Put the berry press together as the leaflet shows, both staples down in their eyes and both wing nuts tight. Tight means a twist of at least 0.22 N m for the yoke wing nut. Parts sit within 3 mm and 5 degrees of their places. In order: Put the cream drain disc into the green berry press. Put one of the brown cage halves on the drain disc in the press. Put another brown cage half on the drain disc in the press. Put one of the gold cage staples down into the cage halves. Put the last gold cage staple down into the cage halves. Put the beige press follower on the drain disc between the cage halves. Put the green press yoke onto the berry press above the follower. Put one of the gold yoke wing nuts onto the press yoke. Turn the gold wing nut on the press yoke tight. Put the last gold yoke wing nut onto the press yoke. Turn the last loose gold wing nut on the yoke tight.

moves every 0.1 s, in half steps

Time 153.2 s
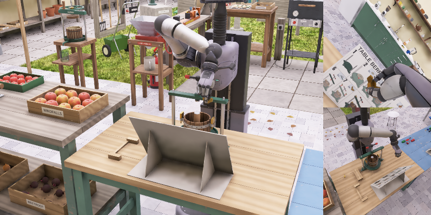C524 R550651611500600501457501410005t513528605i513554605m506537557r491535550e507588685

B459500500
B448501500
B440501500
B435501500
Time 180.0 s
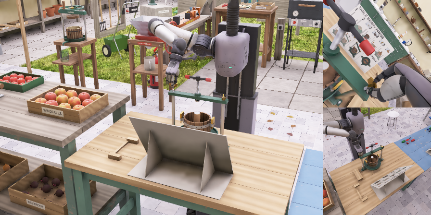C524 R516664689499600500457500410005t514526605i513551606m506537556r491535550e494609778

R504512498
R503514500
R503516500
R503516500
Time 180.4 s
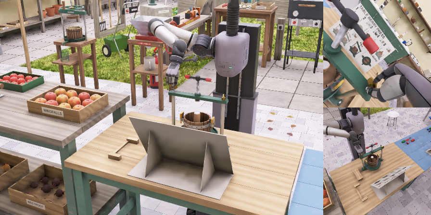C524 R517666689499600500457500410005t514526605i513551606m506537556r491535550e494609777

R503516500
R503512500
R503508500
hold
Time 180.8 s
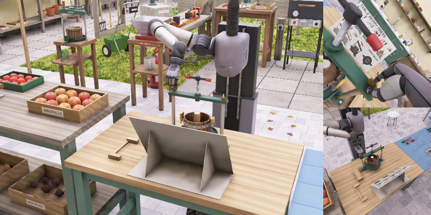C524 R517668688499600500457500410004t514527605i513551606m506537556r491535550e494610777

Rt499505498
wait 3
Rt500504499i501495499
Rt500501500i500498500
Rt500499500i500501500
Rt500498500i500502500
Rt500497500i500503500
Rt500496500i499504500
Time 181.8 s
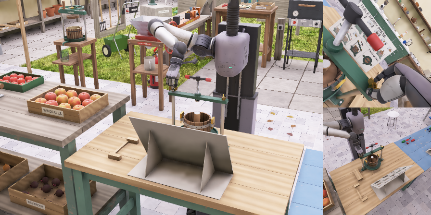C524 R517668689499600500457500410009t514524604i513554606m506537556r491535550e494610777

Rt500488500i500512499m500500502r500499503
Rt499489500i500512499r500499504
Rr500500504
Rm500500505r500500503
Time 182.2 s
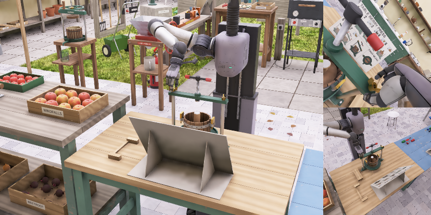C524 R517668689499600500457500410026t513513604i513566605m505537558r491534554e494610777

Ri500501500
Rt500499500
R501498498
R498488493
R495478488501500498500
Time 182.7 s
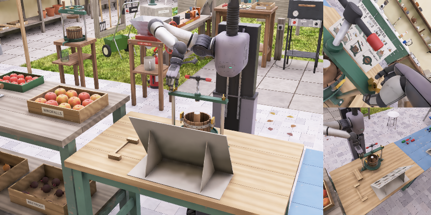C524 R517668688499600500457500410027t513512604i513567605m505537562r491534555e494610777

R500478484
R508484484
R518492476
R521496465
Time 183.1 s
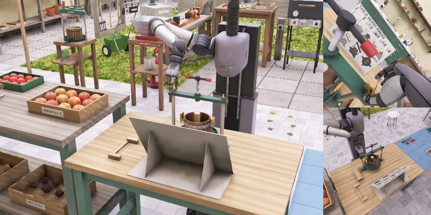C524 R517665686500600500457500410027t513512604i513567605m505537562r491534555e495608775

R512498458
R497500453
R479500459
R464500468
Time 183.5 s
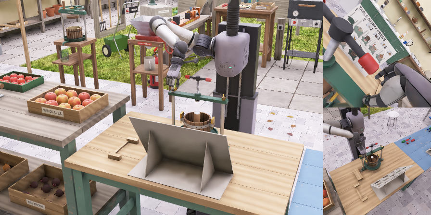C524 R517665680500600501457501410030t512509605i513567605m505537562r491534555e496605768

R454500483
R450500498t500505500
R455500517
R463500532t497506500
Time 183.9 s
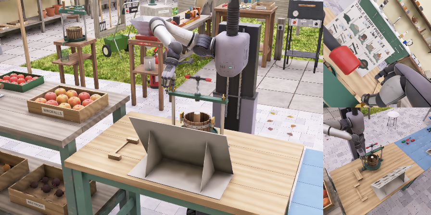C524 R511665678500600500457500410028t516511605i513567605m505537562r491534555e495607770

R479500545
R495500550t495501500
R515500548
R530500543t496497500
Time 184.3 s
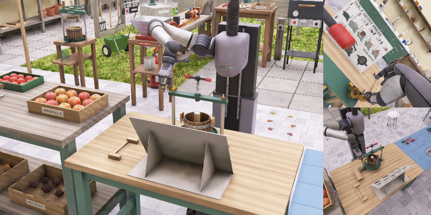C524 R508665685500600500457500410022t512517605i513567605m505537562r491534555e494610777

R544500528t498496500
R551500514t499494500
R553500495e505484475
R549498478t502494500
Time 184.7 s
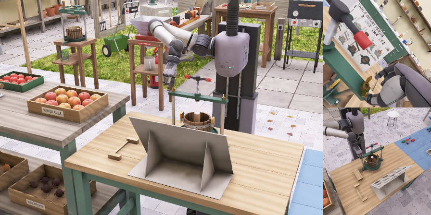C524 R513666688500600500457500410024t509515604i513567605m505537562r491534555e494610778

R538498464t503495500
R523498454t504496500
R505500450
R488498451t505500500
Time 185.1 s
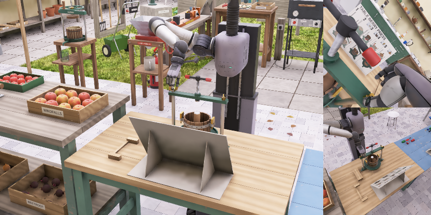C524 R518666682500600501457501410032t510507604i513567605m505537562r491534555e496606770

R472500462t505503500
R460500473t504505500
R452500492t502507500
R451500506t501508500
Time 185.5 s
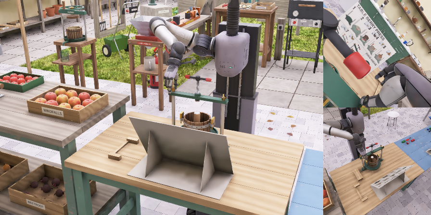C524 R513666678500600501457501410033t516507604i513567605m505537562r491534555e496606768

R457500524t499508500
R468500539t497507500
R486500548t495504500
R504500552t494501500
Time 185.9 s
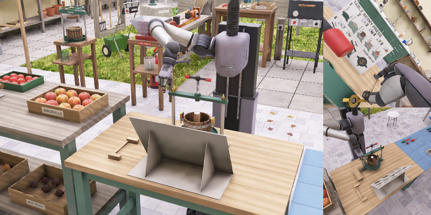C524 R508666682500600500457500410022t517517604i513567605m505537562r491534555e494610774

R522500546t494498500
R536500538t495496500
R548500521t497495500
R553500505t499494501
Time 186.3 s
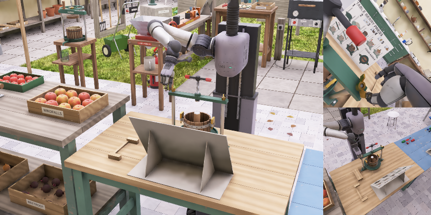C524 R511666688500600500457500410022t510517604i513567605m505537562r491534555e493611779

R551498485t501493501
R544500472t502494501
R531498459t503495500
R517498451t504497500
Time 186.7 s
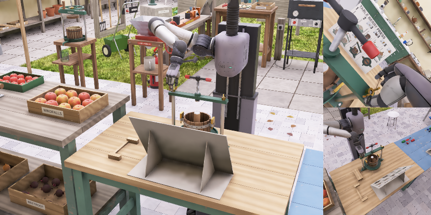C524 R518666685500600501457500410029t508510605i513567605m505537562r491534555e495607773

R495500452t505499500
R479500459t506501500
R472500474t505504500
R472498487
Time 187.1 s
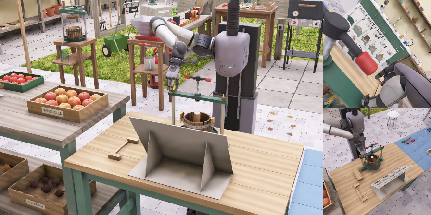C524 R516666679500600501457501410033t513506604i513567605m505537562r491534555e496605768

Rt502507500
Rt500508500
R494500498t499509500
Rt498508500
